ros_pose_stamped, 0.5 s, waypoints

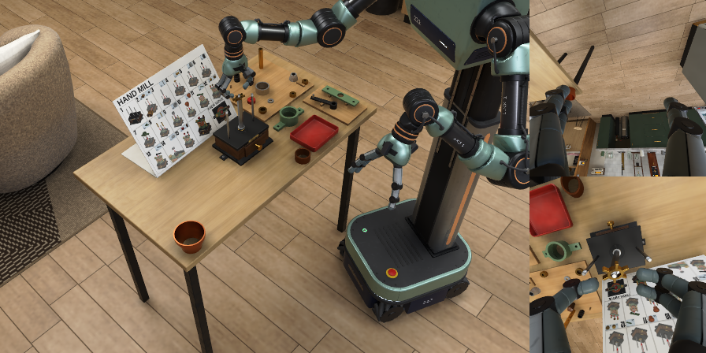R 627 -292 241, -2 0 -100, 96 28 -2, 46, tips 0 -32 130, 12 31 131, -12 31 131. L 469 333 351, 44 8 -89, -18 98 0, 126, tips 0 75 145, 12 -74 147, -12 -74 147. Base. Camera 1034 1118 1382, -23 -65 -73, -94 35 -2
right_pose: {position: {x: 0.6267, y: -0.2922, z: 0.2406}, orientation: {x: -0.598, y: -0.801, z: 0.006, w: 0.007}}
right_gripper: {position: 0.0461}
right_thumb: {thumb_x: 0.0000, thumb_y: -0.0324, thumb_z: 0.1298}
right_index: {index_x: 0.0115, index_y: 0.0306, index_z: 0.1307}
right_middle: {middle_x: -0.0115, middle_y: 0.0312, middle_z: 0.1311}
left_pose: {position: {x: 0.4687, y: 0.3330, z: 0.3509}, orientation: {x: -0.086, y: 0.969, z: 0.022, w: 0.230}}
left_gripper: {position: 0.1261}
left_thumb: {thumb_x: 0.0000, thumb_y: 0.0751, thumb_z: 0.1454}
left_index: {index_x: 0.0115, index_y: -0.0741, index_z: 0.1465}
left_middle: {middle_x: -0.0115, middle_y: -0.0741, middle_z: 0.1465}
base: {forward: 0.0000, left: 0.0000, turn_left: 0.000}

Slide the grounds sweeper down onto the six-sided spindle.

right_pose: {position: {x: 0.6267, y: -0.2925, z: 0.2404}, orientation: {x: -0.598, y: -0.801, z: 0.006, w: 0.008}}
right_gripper: {position: 0.0985}
right_thumb: {thumb_x: 0.0000, thumb_y: -0.0633, thumb_z: 0.1462}
right_index: {index_x: 0.0115, index_y: 0.0620, index_z: 0.1471}
right_middle: {middle_x: -0.0115, middle_y: 0.0616, middle_z: 0.1475}
left_pose: {position: {x: 0.4690, y: 0.3329, z: 0.3508}, orientation: {x: -0.086, y: 0.969, z: 0.023, w: 0.231}}
base: {forward: 0.0000, left: 0.0001, turn_left: 0.000}
